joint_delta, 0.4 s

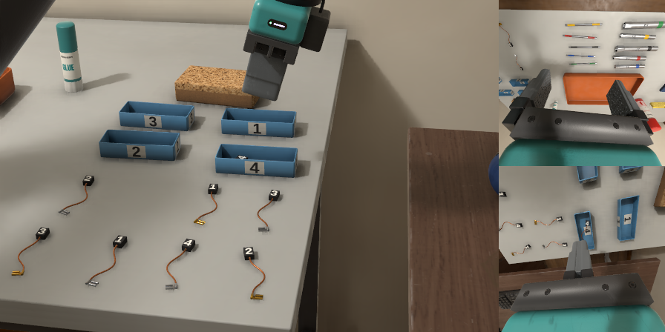R joints -6 59 59 -6 66 88, 787 -185 107, -4 25 -97, 98 19 1, 0. L joints -12 20 113 -25 54 28, 539 241 245, 0 0 -100, 0 100 0, 94. Camera 75 -432 432, 82 30 -49, 34 -94 -2

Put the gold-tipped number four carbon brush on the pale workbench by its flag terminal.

R506514501502486494540
